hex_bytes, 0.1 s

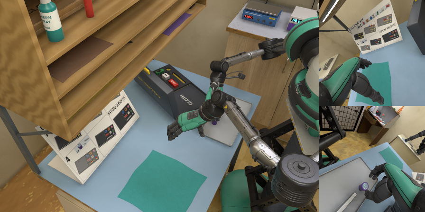R 257 956 891, 0 100 0, -18 0 -98, 40, tips 15 19 124, 24 74 125, 6 74 125, -10 40 66, -22 39 59. L 100 825 670, 0 100 0, 100 0 -8, 96, tips 15 12 123, 21 -106 124, 4 -106 125, -13 -107 122, -28 -104 102. Base. Camera 1846, 0 71 70, 100 0 0

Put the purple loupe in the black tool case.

7FA7E787F800800800951800800800800800800800800800800800800800800800800800800800800800000800800800800800800800800800800800800800800800800800800
